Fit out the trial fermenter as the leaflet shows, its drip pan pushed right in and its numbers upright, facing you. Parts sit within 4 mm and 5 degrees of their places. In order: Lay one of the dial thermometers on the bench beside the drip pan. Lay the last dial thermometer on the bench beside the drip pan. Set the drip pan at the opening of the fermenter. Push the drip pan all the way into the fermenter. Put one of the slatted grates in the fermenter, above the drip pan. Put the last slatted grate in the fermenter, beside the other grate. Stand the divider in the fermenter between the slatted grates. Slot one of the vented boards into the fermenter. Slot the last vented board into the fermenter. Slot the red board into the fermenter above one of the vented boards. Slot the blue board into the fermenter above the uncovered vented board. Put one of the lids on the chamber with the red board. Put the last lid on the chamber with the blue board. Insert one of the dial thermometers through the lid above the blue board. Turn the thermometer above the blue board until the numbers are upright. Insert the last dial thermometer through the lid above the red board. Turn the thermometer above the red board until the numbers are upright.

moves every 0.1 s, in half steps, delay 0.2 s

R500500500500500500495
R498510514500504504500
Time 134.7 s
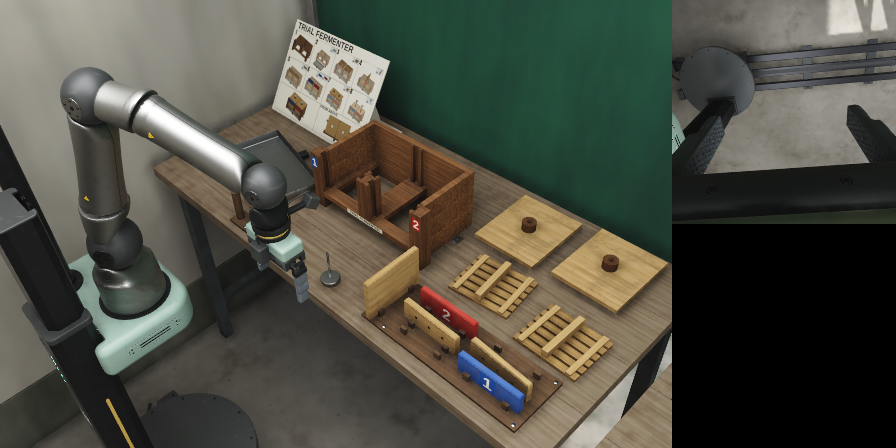C541 R451734482500600500566500425110e374649523

R494524537504510511488
R491536562505516518500
R488544578505522522493
R488550585504524524500
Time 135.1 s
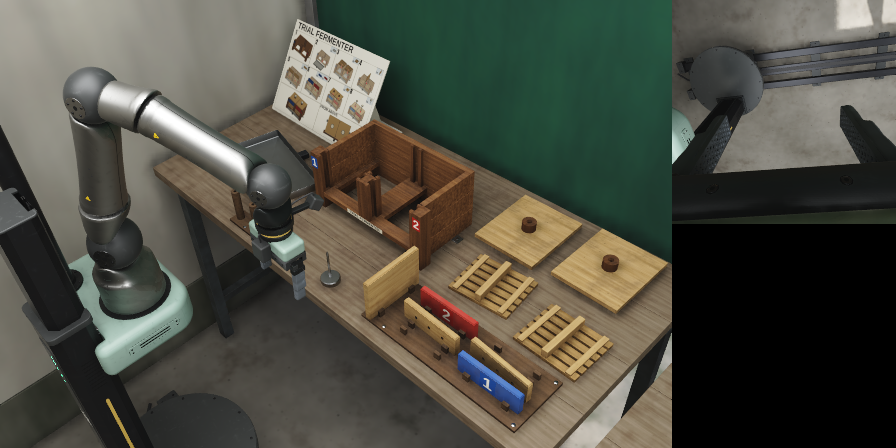C541 R450738490492600502561506421098e376650524

R485552586504524526493
R487552586504524526500
R487550586504524526493
R487550586501524527500
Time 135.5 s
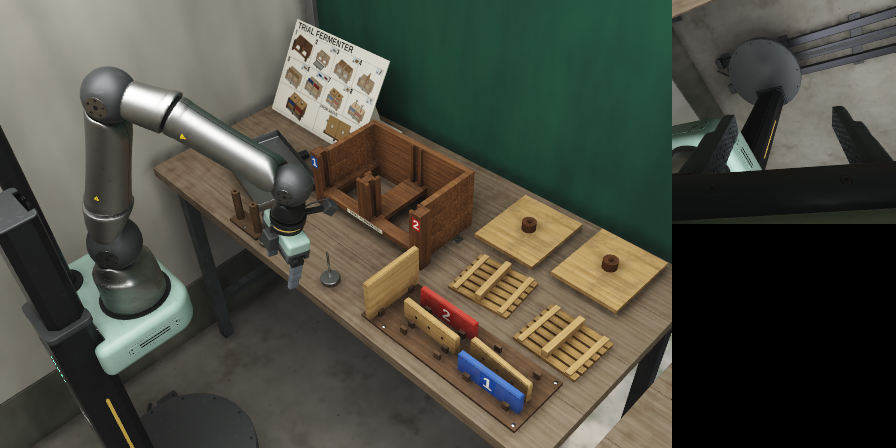C541 R447750509475596508542519411084e384652526

R487550586499522526493
R487550586499522526500
R487548586498522528493
R487548586497522530500
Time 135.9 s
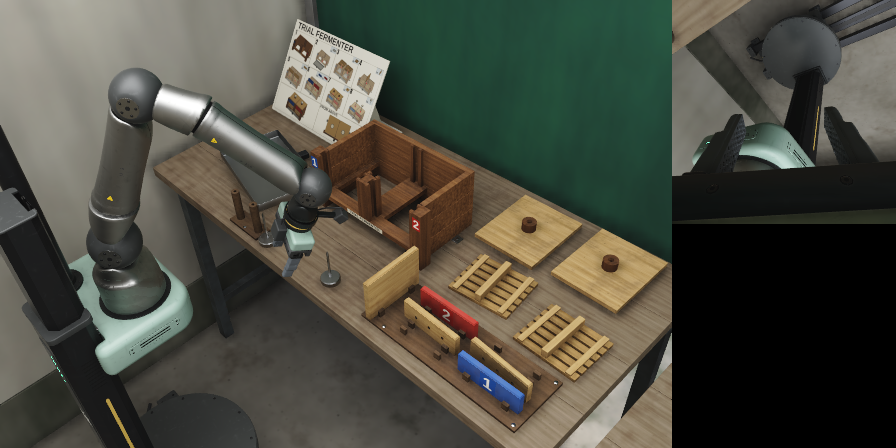C541 R444761528458590514522525406070e395656530

R487550586496522529493
R488550585496520527500
R490548585494518528492
R490546585494518528500
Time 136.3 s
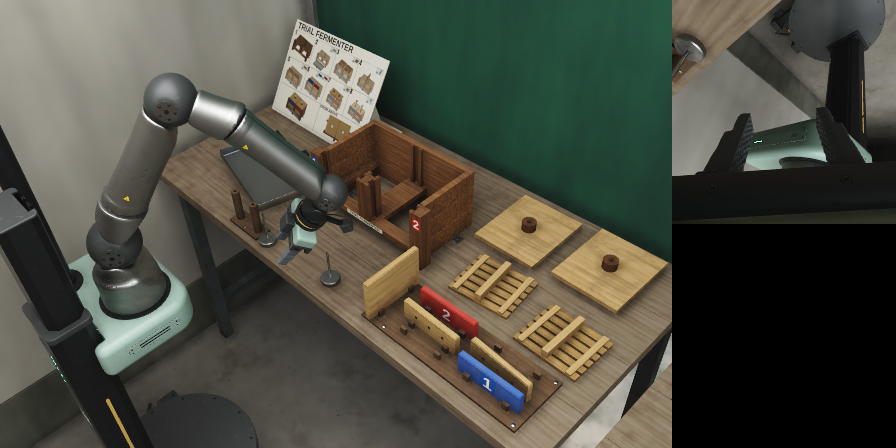C541 R441770544443580518503524403056e405661535

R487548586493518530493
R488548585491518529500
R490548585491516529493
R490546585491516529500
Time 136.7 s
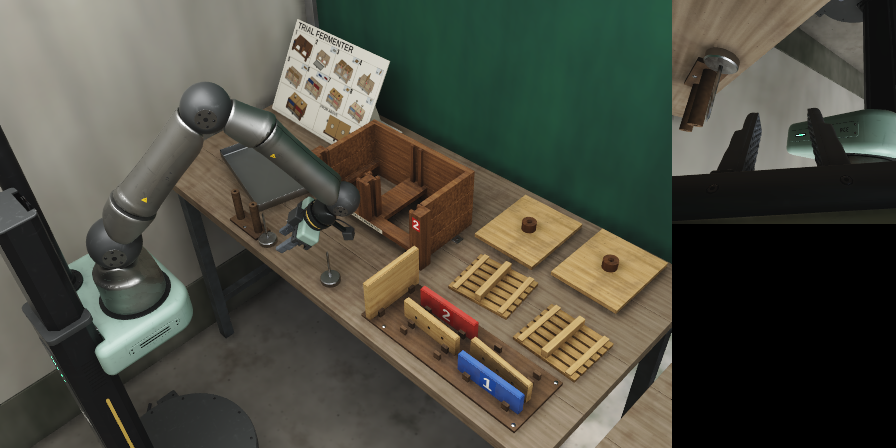C541 R438781563429567523485517403041e419672543

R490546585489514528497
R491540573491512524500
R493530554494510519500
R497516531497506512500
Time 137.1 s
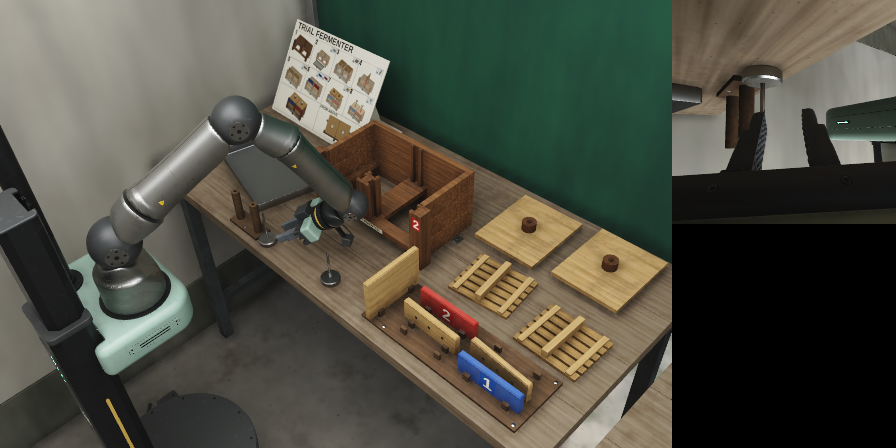C541 R436791582419553526472505404031e429687552

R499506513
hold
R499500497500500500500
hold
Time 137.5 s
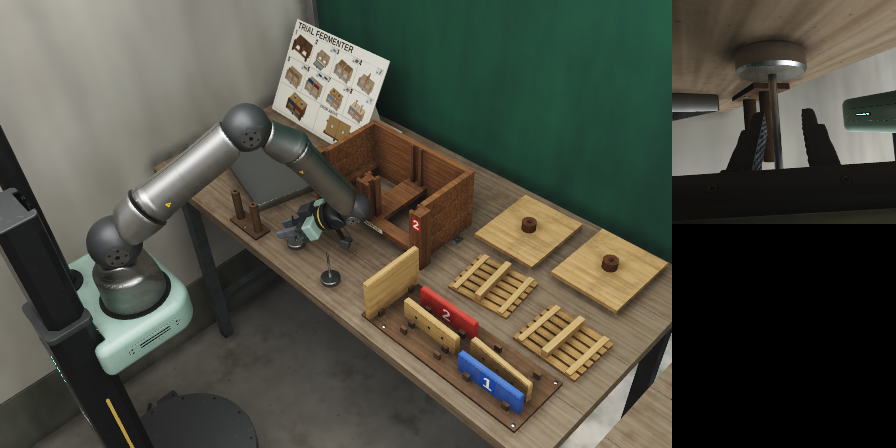C541 R436794588416547528468500405031e433694556

hold
R497480501501506498500
R494464504501514498500
R488474503501522498500
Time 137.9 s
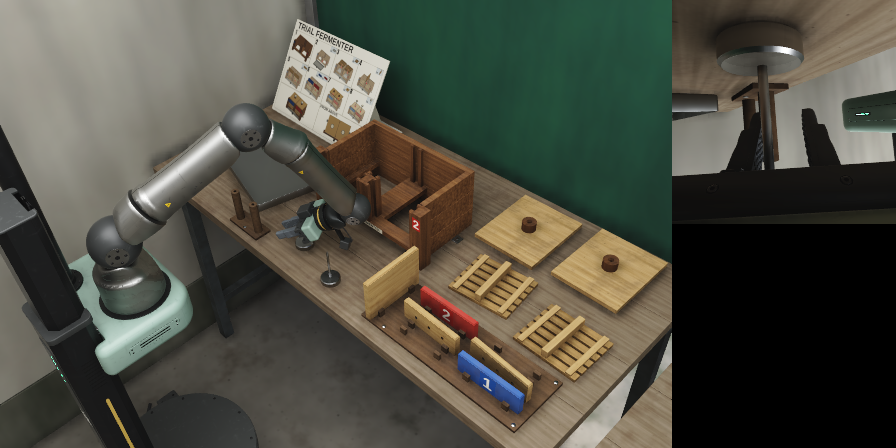C541 R435793588417547529467500406031e432692556

R484494506503530499500
R482500505504534500500
R482498505506534501500
R482498505507534503500
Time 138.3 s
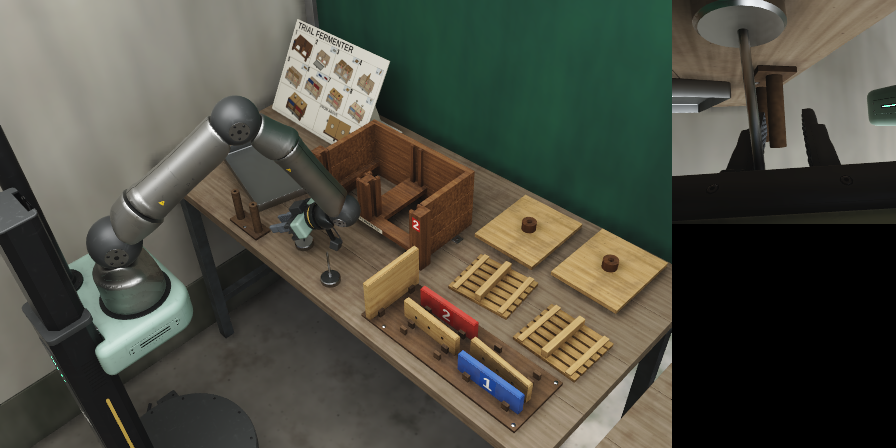C541 R432789589425547547448502415031e429685551

R482498505508532506500
R484498506509532509500
R484498506510530511500
R482496505512530512500
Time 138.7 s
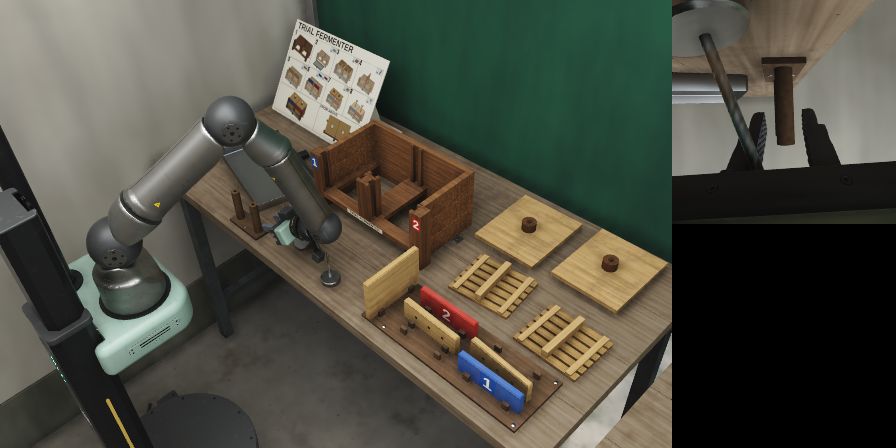C541 R429789590436542565430504428031e428683546

R483496503514528513500
R483500503515526516500
R485506504515524516500
R488522501508516510500
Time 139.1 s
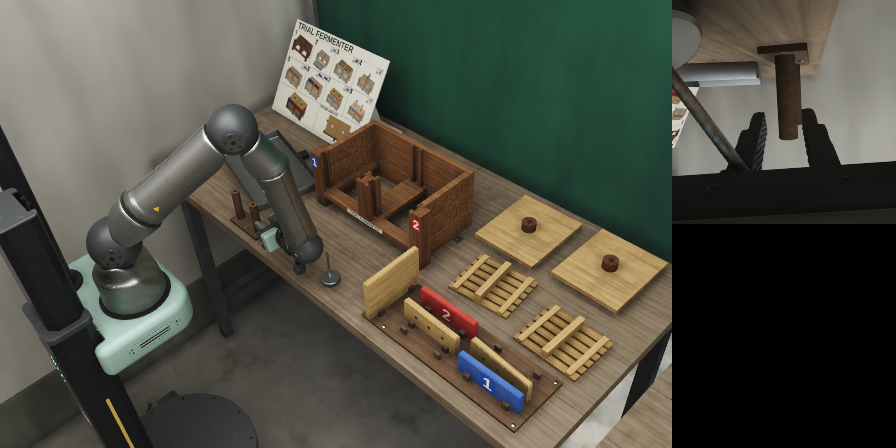C541 R425788591449529581416503446031e430683539

R494536499505508504500
R497526501
R500508500
R500500500500500500500
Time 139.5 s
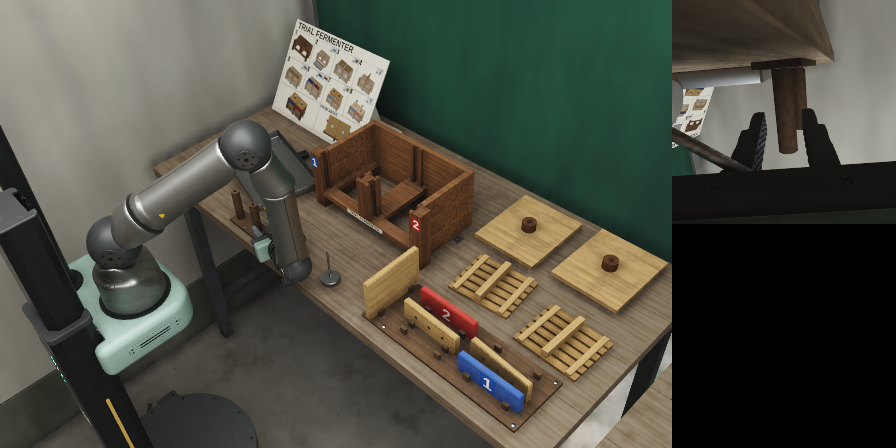C541 R423794591456521587411500455031e435691536

hold
hold
hold
hold
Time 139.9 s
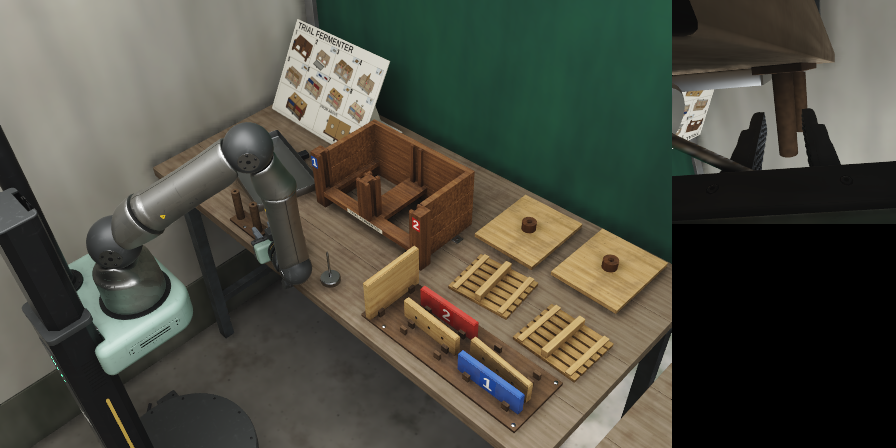C541 R423794591456521588411500455031e436692535

R500498500
R500488500
R500476500
R500470500
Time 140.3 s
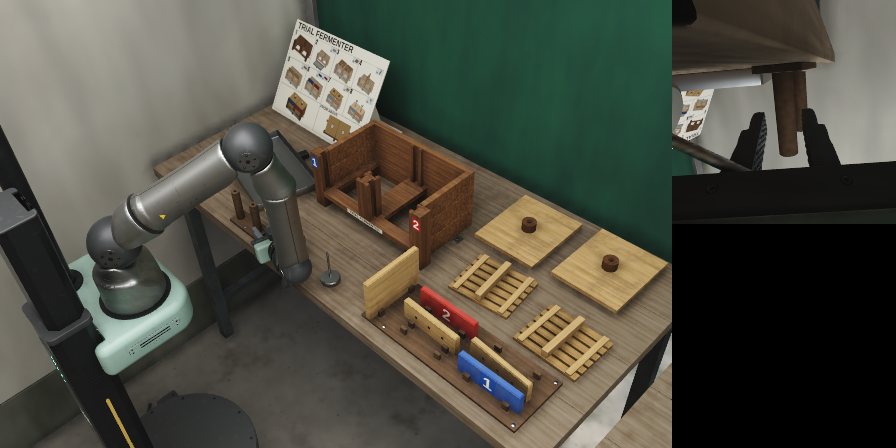C541 R423793591456521587411500455031e436692535

R500470500
R500472500
R500472500
R500470500
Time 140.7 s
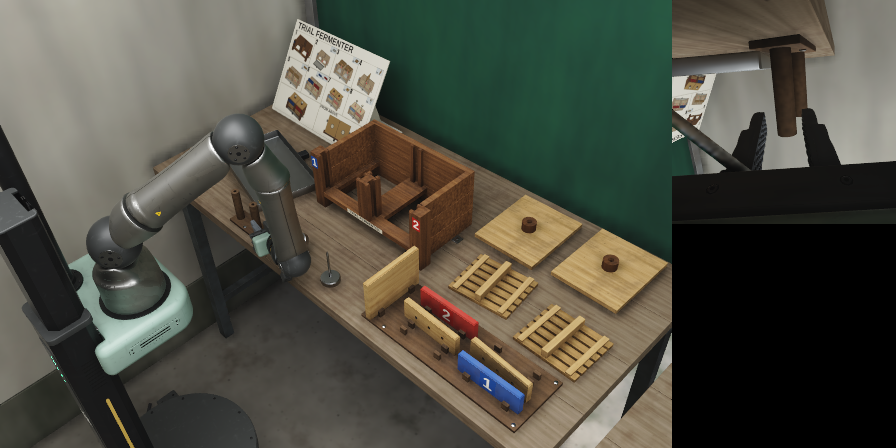C541 R423786591456521587411500455031e432685535

R500466500
R500458500
R502446496
R507444484
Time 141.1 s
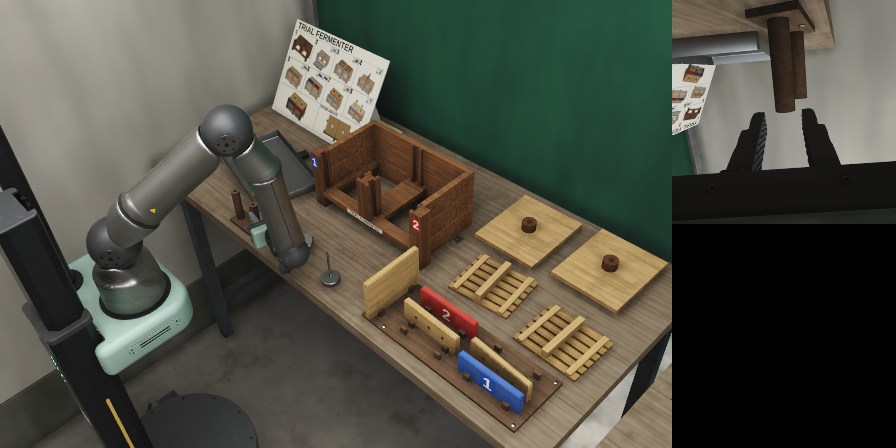C541 R423779591456521587411500455031e426679535

R516450465
R527464446
R534480436
R532490440
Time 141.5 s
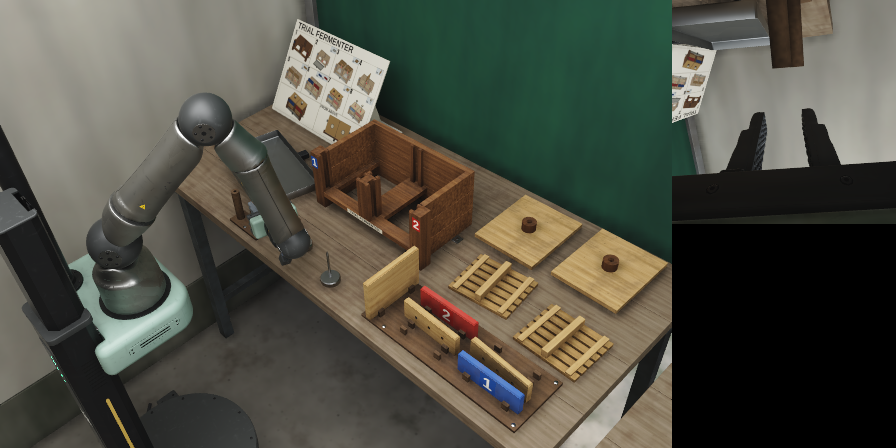C541 R426768584456521587411500455031e419671531

R523494454
R512498475
hold
R500500500
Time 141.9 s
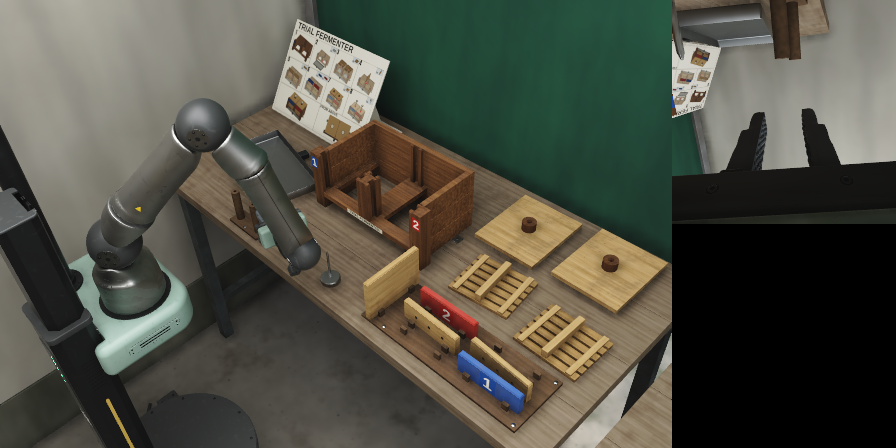C541 R431766574456521588410500455031e419672527

hold
R503500497
R520504481496508500500
R540508461492516498500
R557512443488522497500
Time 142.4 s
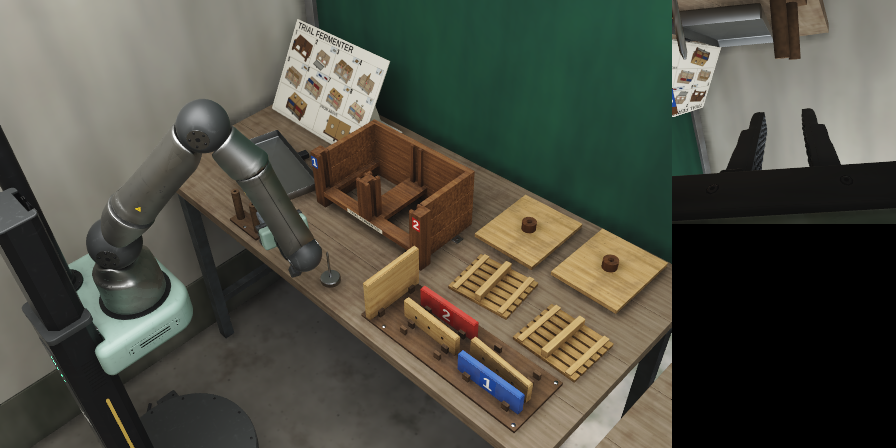C541 R432766574456521587411500455031e420672526

R568518432488526497500
R570526429490528498500
R569536430490530498500
R567546434492532498500
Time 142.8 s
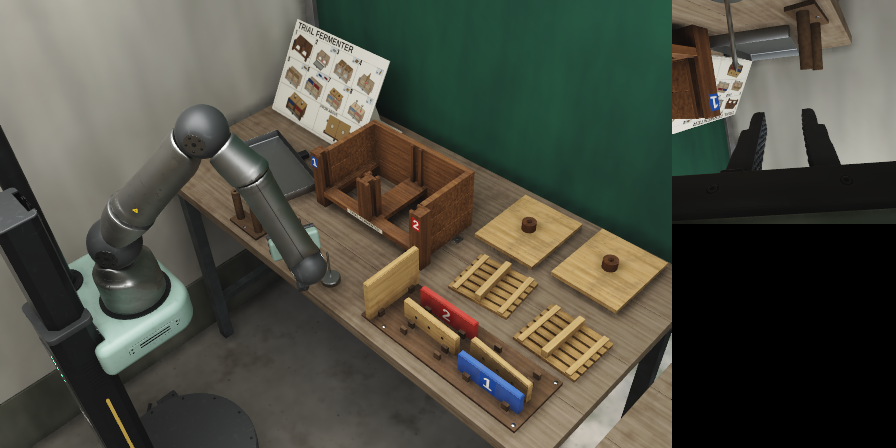C541 R443769562471528591405499470031e420673521

R564554437495532498500
R560558442496530498500
R553560447499526497500
R534558465501516498500
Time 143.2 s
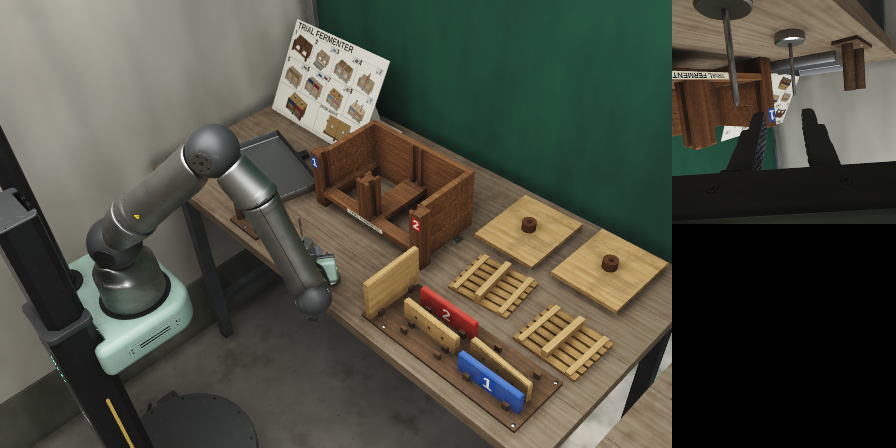C541 R460780546495534594400499495031e427682512

R513552486500508500500
R503530499
hold
hold
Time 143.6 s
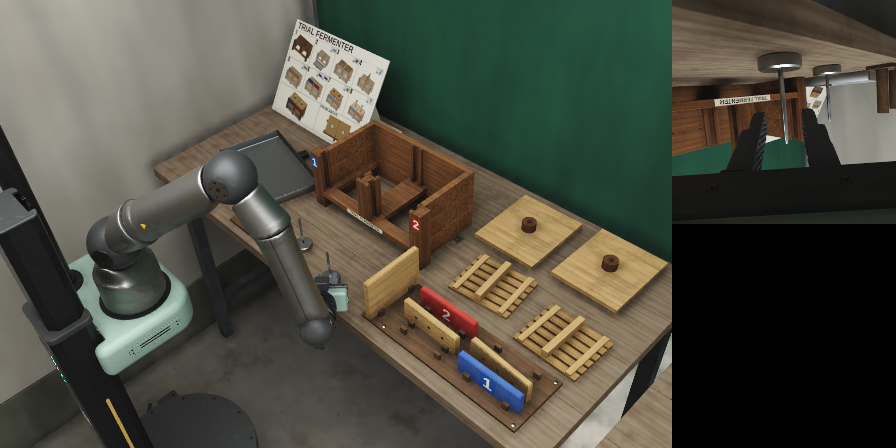C541 R466792540505534594400500506031e432690507

R501508522500508500500
R502516545500516500500
R502518554498512499500
R505518551
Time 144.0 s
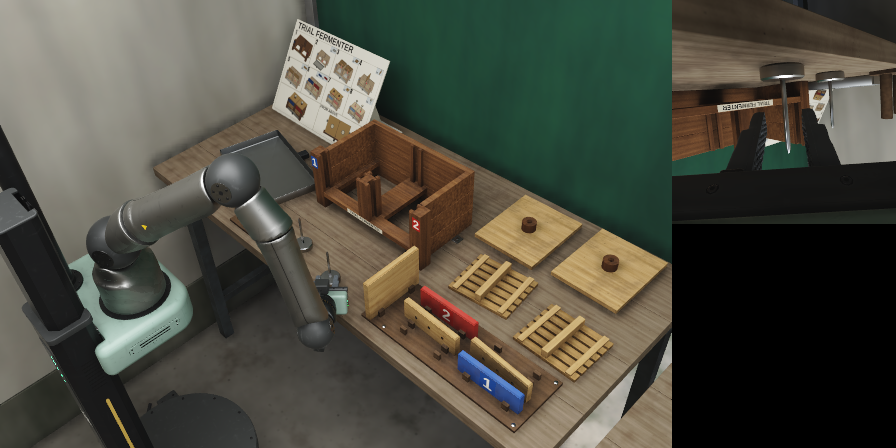C541 R466794543510534594401500510031e432690509

R506514540
R503510528
R501504512
hold
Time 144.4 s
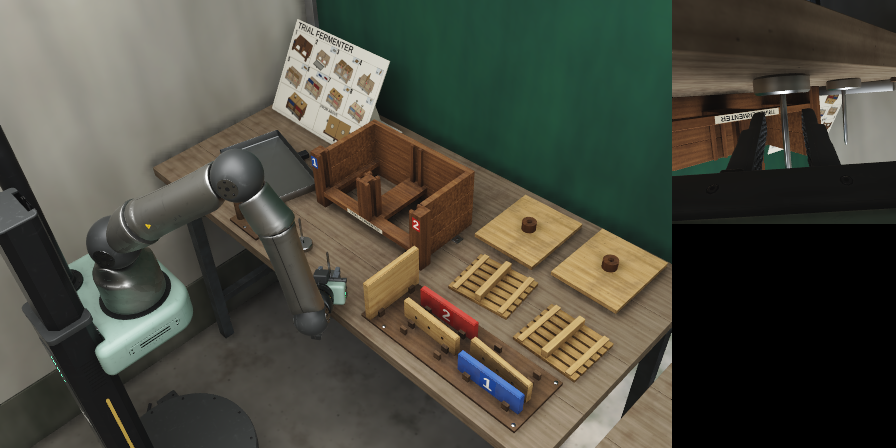C541 R467797552513535593401500514031e434691512

hold
R500500500500500500469
hold
hold
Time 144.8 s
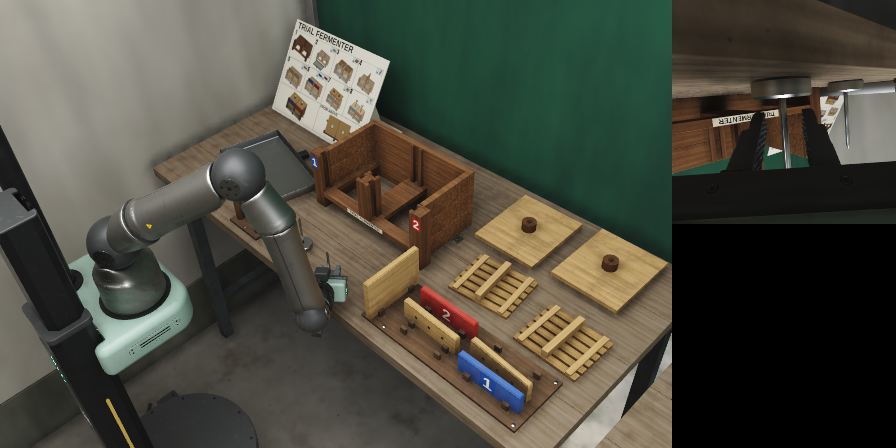C541 R467797554513535593401500514029e434691513

hold
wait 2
R500476500
R500448500
R498420499
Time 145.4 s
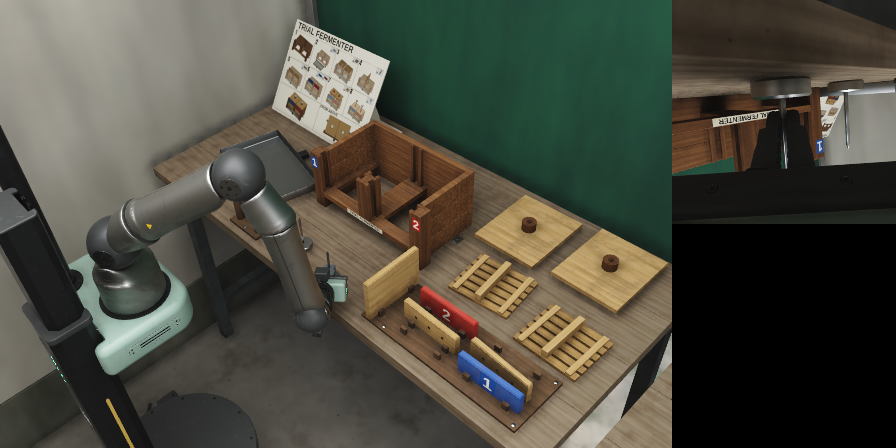C541 R467797554513535593401500514005e433690513

R498406504501500498500
R489406515496494489500
R479418526492488479500
R473442534490486473500
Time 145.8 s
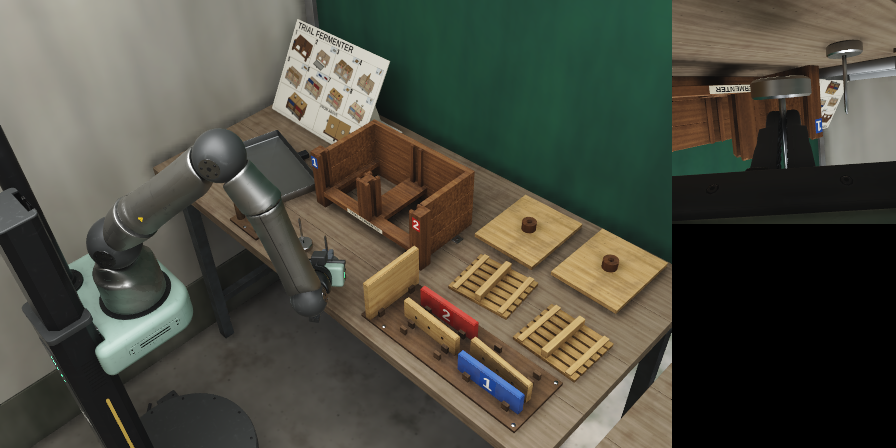C541 R467779554513535593401502514005e421675516

R470466537489484471500
R469482539489480471500
R470490537489480471500
R469492539489480471500
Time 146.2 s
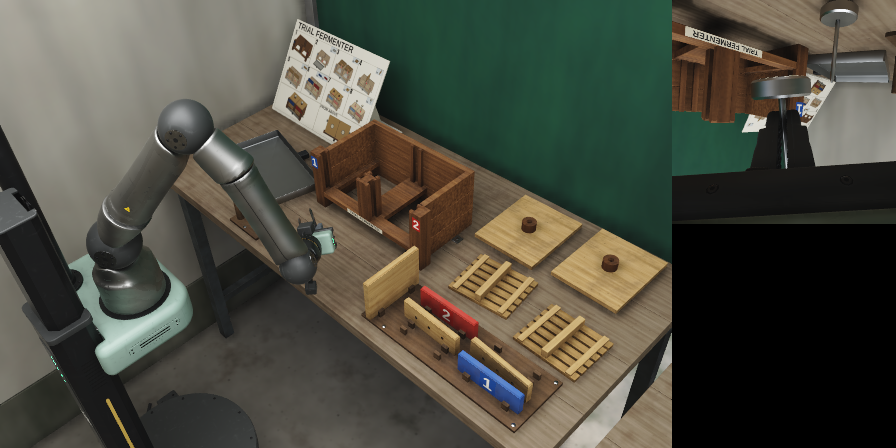C541 R461768562511540591403523501005e411665522

R469490539489480471500
R469490539489480471500
R470490537491480472500
R469490539491478472500
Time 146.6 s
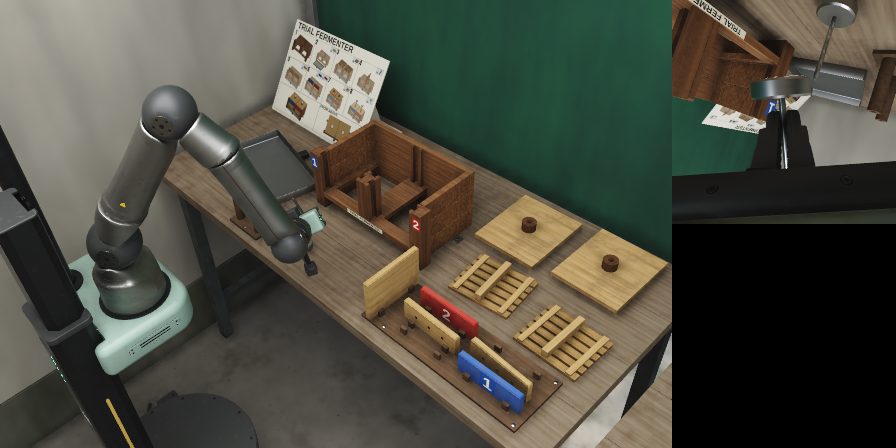C541 R455766569507545589410541486005e406662525

R469492539491478472500
R469492539491478472500
R470490537493478473500
R470490537493476473500
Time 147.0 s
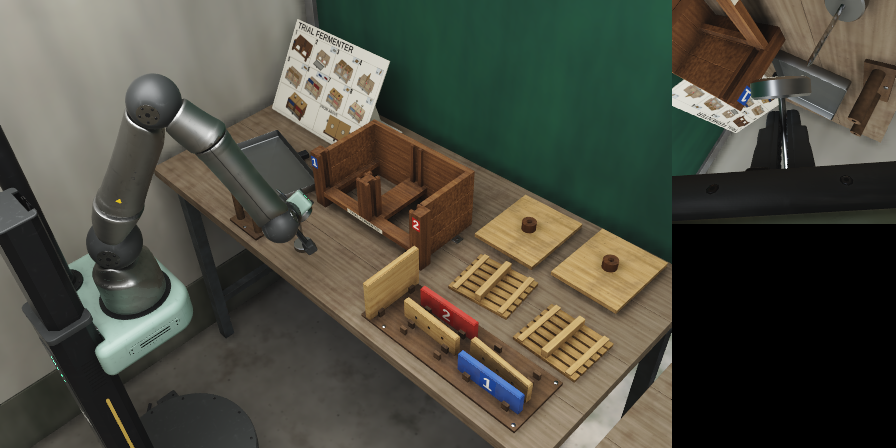C541 R447764579503551586427560467005e397657530

R470490537493476473500
R467492538493476473500
R467494538493476473500
R470494537495474473500
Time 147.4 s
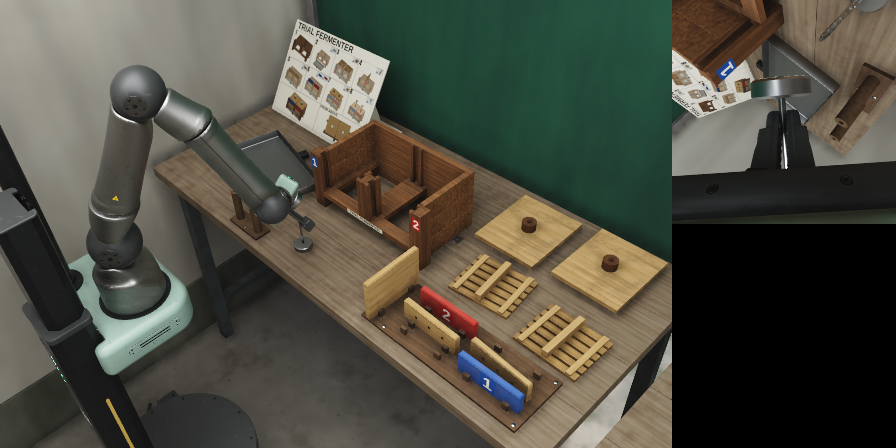C541 R441762586499555583445570453005e392654532

R470496537494474475500
R470498537494474475500
R470498537494474475500
R470498537496474476500
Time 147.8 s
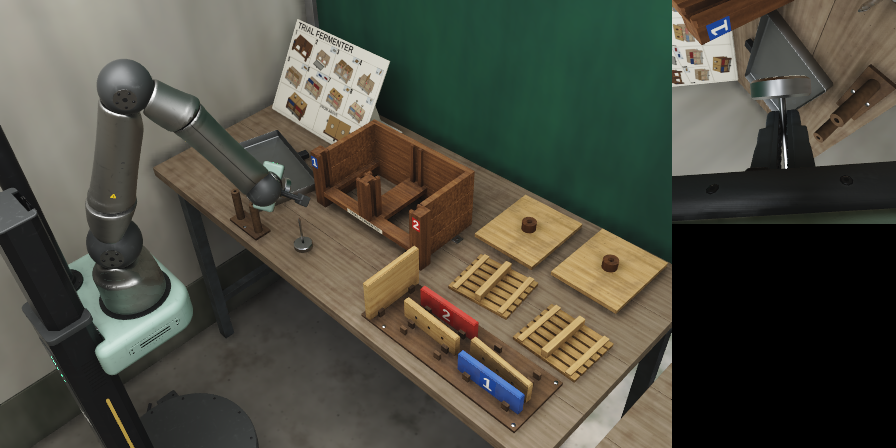C541 R434761594495560580471576442005e386652534

R470500537496474474500
R470502537496472474500
R470502537497472477500
R471504535497472477500
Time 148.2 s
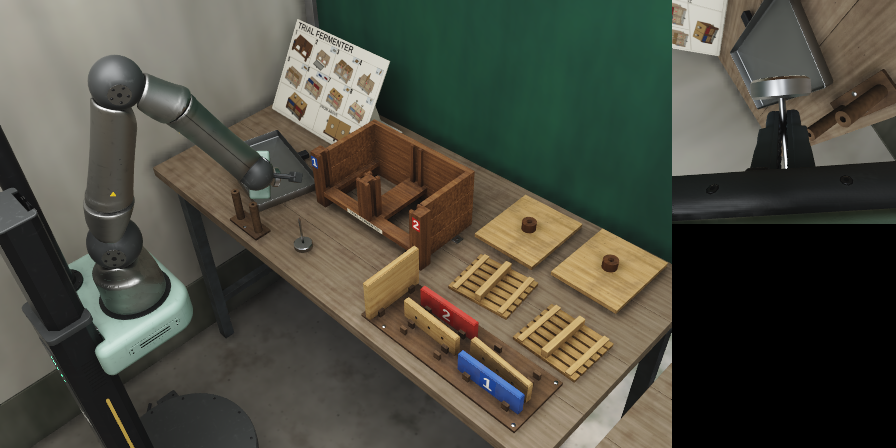C541 R428761602492564576498576435005e382651537

R470504537497470477500
R470506537497470477500
R470508537498470479500
R471508535498472479500
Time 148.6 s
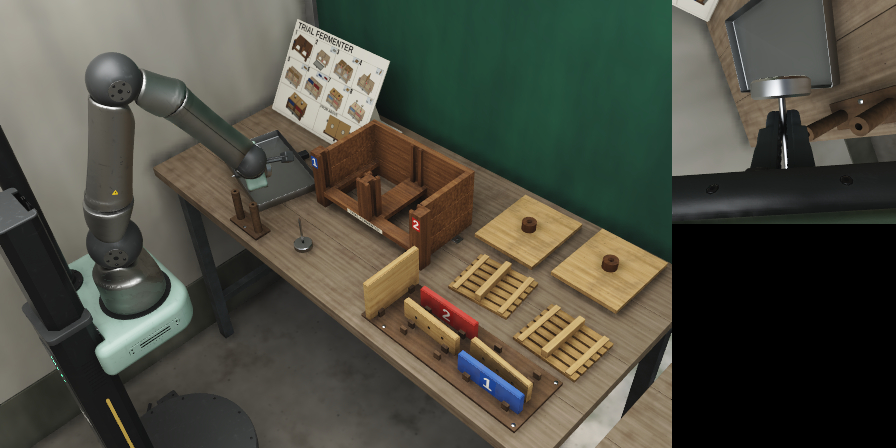C541 R420762612486568572530572437005e380651540

R471508535499472478500
R469510534501470478500
R471512535500468480500
R471514535500468480500
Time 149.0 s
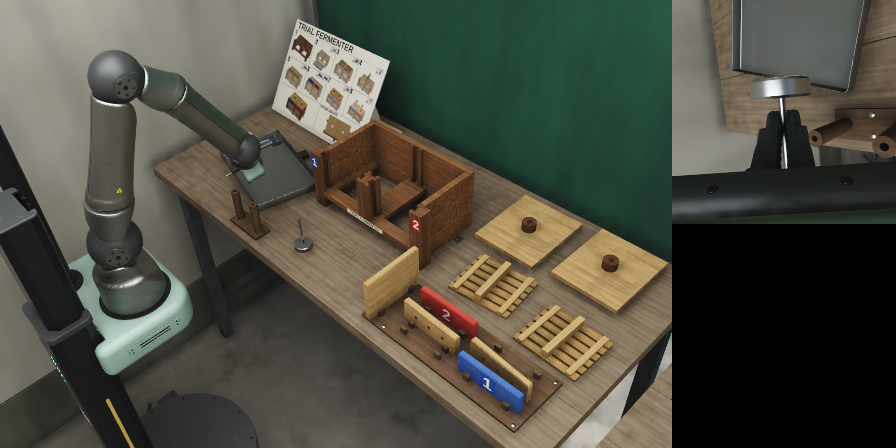C541 R414764619483571568551565444005e381651542

R470514537500470480500
R471514535500470480500
R469516534502468481500
R471518535504468482500
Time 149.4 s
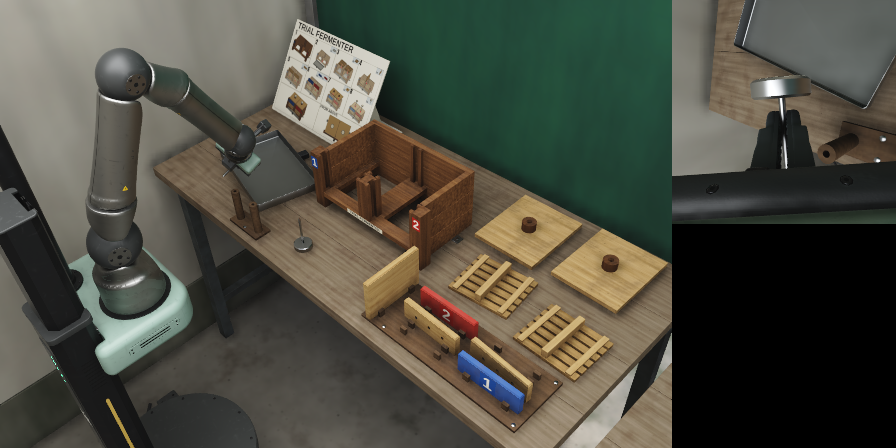C541 R407767627478575563575554461005e384653547

R471518535503468484500
R471520535503468484500
R471520535503466484500
R472520533503466484500
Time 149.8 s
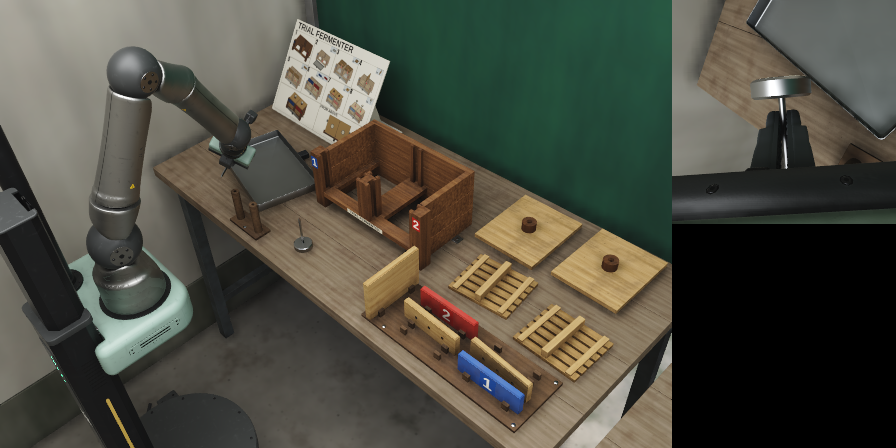C541 R400771635473577558588544483005e388656553

R471520535505468485500
R471520535505468485500
R471522535505466485500
R471520535507466485500
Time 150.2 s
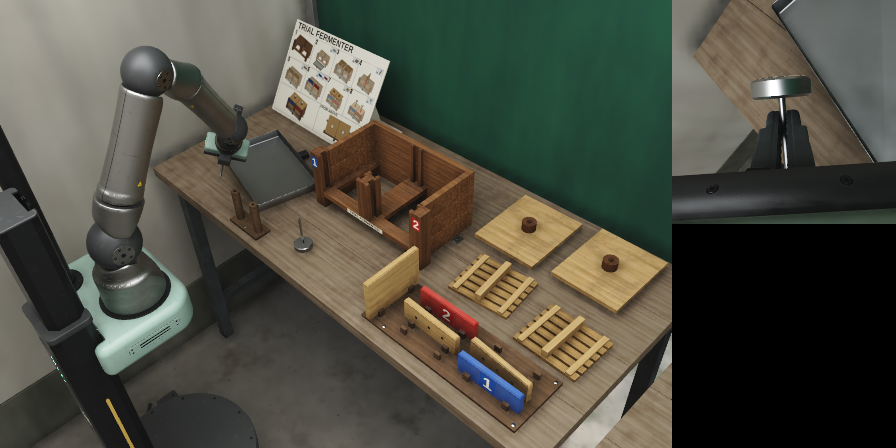C541 R395775642469579553594534504005e391659558

R472520533508466486500
R472520533508468488500
R471520535506468487500
R471520535508466488500
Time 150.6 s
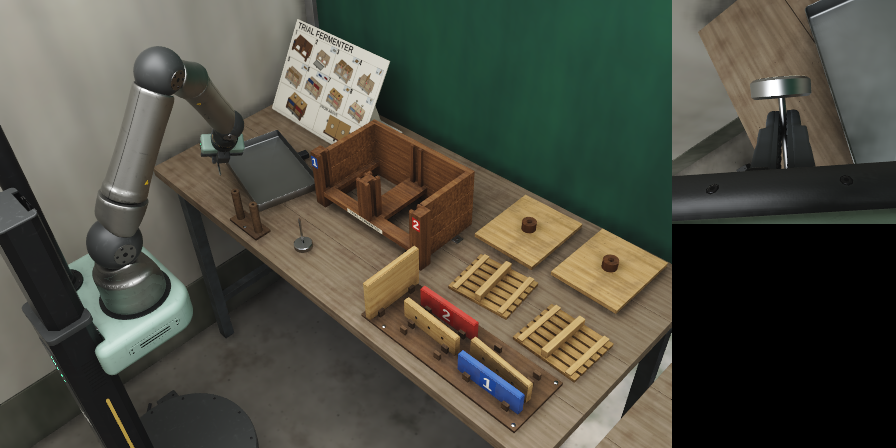C541 R387781650464580548592521534005e395665567

R471520535508466488500
R471522535509466489500
R471522535509466489500
R472522533509466491500
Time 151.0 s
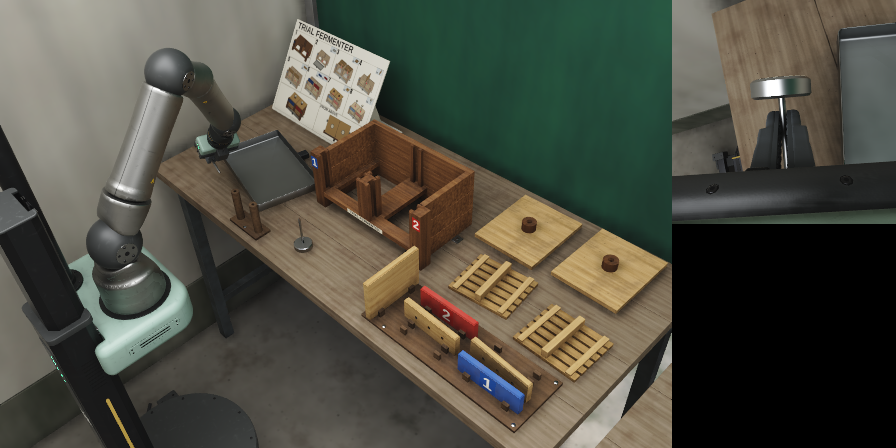C541 R381785658460581542581511557005e397670576

R472526531509468491500
R480538524507478494500
R490546513505488498500
R498532505503494499500
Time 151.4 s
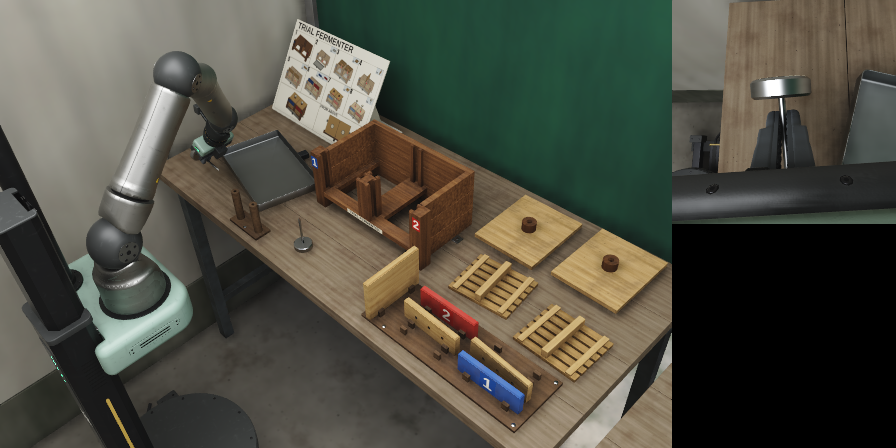C541 R375791665456582537565501576005e399677584

hold
hold
hold
R501510498
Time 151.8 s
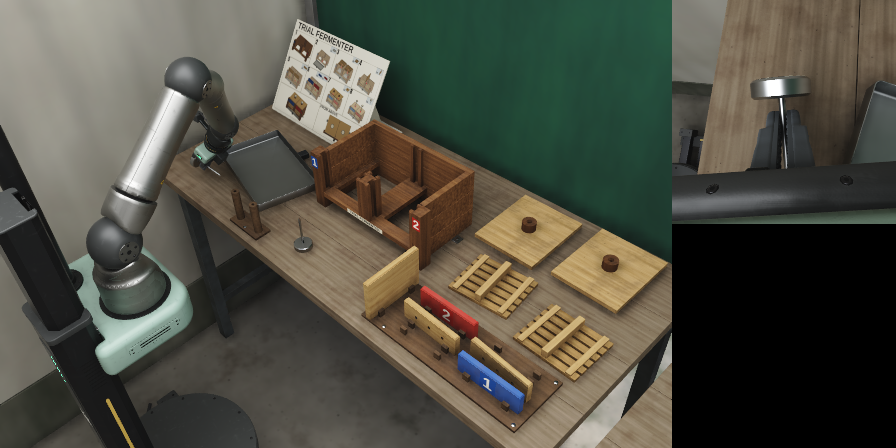C541 R374796667455582536562500578005e401680586

R501520498501500503500
R500526500
R500524500
R498520499
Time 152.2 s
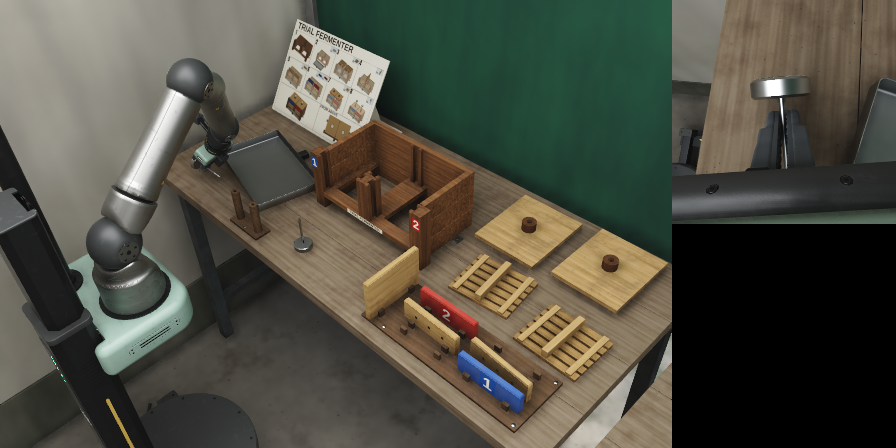C541 R374799666454581536562500578005e404683587

R500516500
R502510501
hold
R500502500
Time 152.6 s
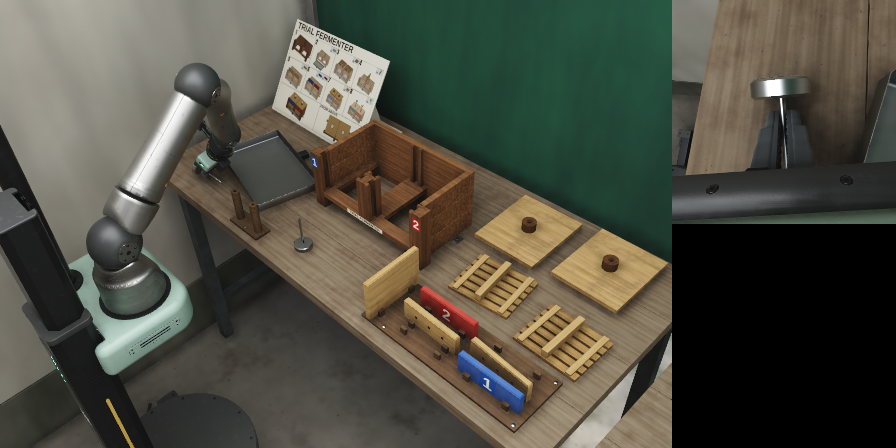C541 R374804666454581536562500578005e405686588

hold
R500502500500500500522
hold
hold
hold
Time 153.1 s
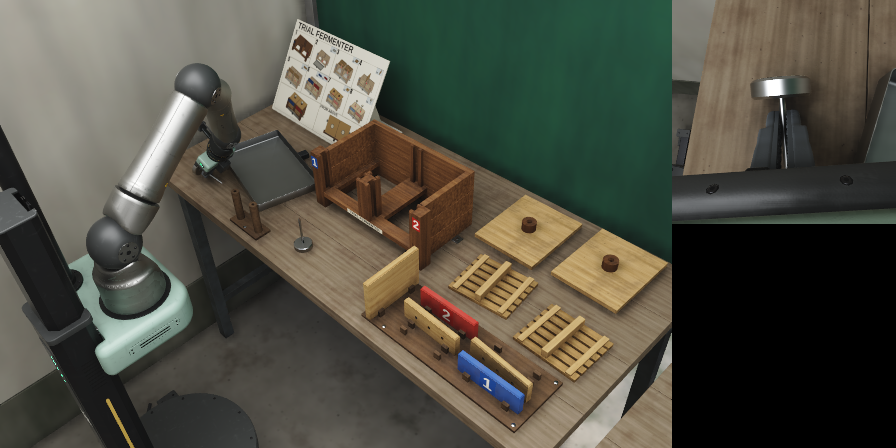C541 R374804666454581536562500578019e405686588

hold
hold
hold
R510480492e491480487
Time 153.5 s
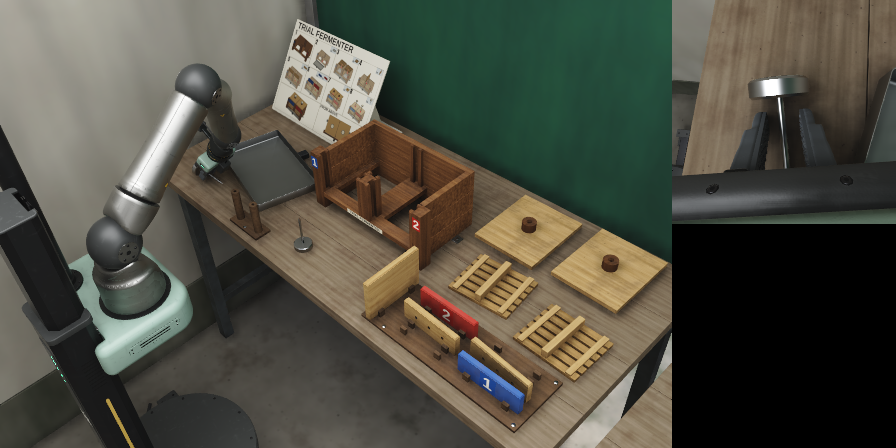C541 R374804666454581536562500578027e405686588

R520456485e486462474
R517430486e476448465
R508418493e466444463
R502426496e466454469
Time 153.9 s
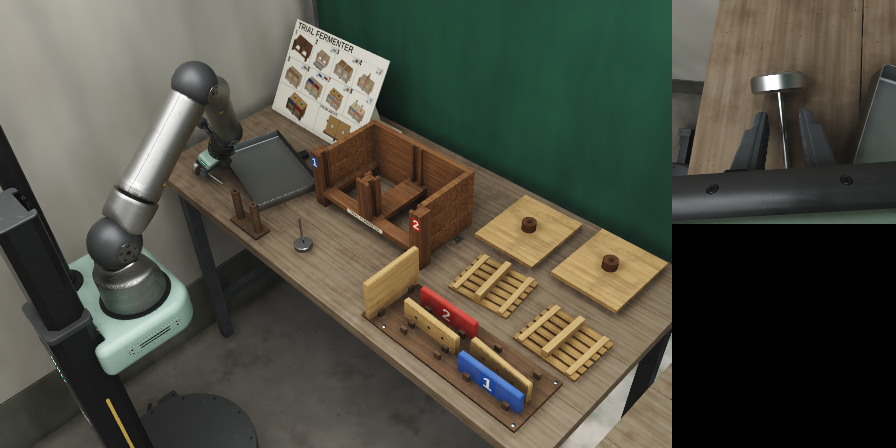C541 R376799665454581537562500578027e404682585

R501446498
R502472501
hold
hold
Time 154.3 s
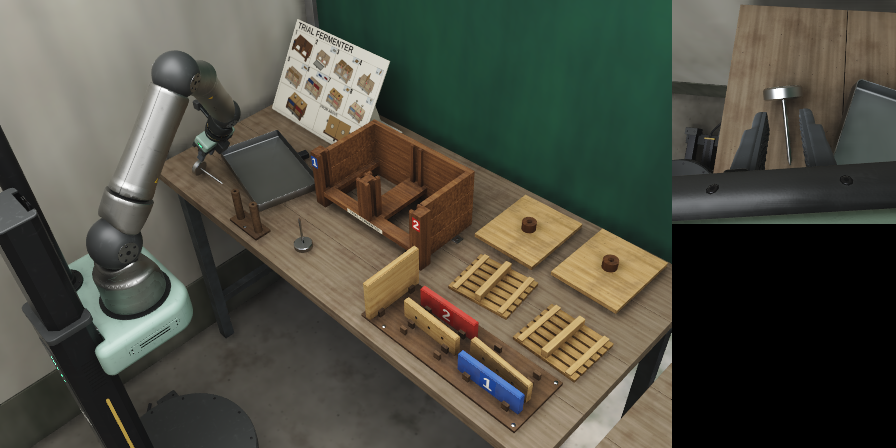C541 R377783664454581537562500578027e397672578

hold
B500499500
R500500500 B500492500
B500478500
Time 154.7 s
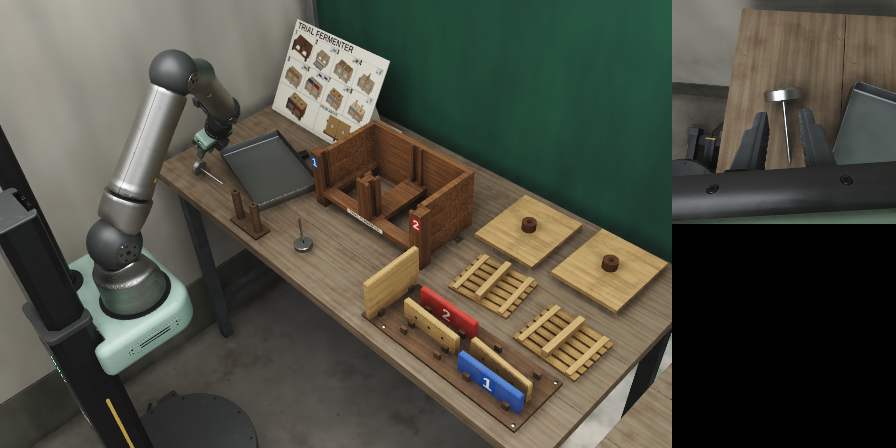C541 R377783664454581536562500578027e397672578

B500463500
B500451500
B500445500
B500444500
